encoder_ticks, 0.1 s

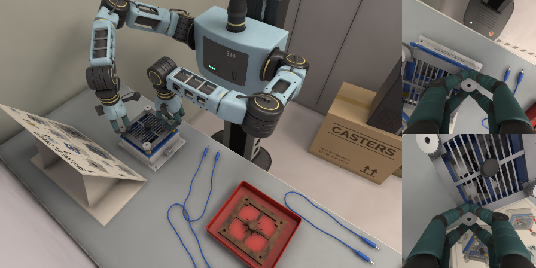R joints 124 28 -123 87 -59 79 160, 515 -144 109, 0 0 -100, 41 91 0, 0, tips 19 -5 131, 19 6 131, -19 6 131, -19 -5 131. L joints 101 15 -86 99 -78 95 -159, 392 -23 108, 0 0 -100, -43 90 0, 0, tips 19 5 130, 19 -6 131, -19 -5 131, -19 6 132. Torso joints 606. Base. Camera 786 460 806, -47 -41 -78, -63 78 -3
3463,2371,653,3035,1377,2948,3874,0,19,-5,131,19,6,131,-19,6,131,-19,-5,131,3201,2214,1067,3176,1156,3125,237,0,19,5,130,19,-6,131,-19,-5,131,-19,6,132,606,0,0,2048

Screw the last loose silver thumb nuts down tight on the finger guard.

3464,2370,652,3033,1380,2947,3892,0,18,4,127,19,-6,126,-19,-6,126,-19,6,126,3199,2213,1068,3175,1155,3126,218,0,19,-2,127,19,8,124,-19,8,124,-19,-9,124,606,0,0,2048
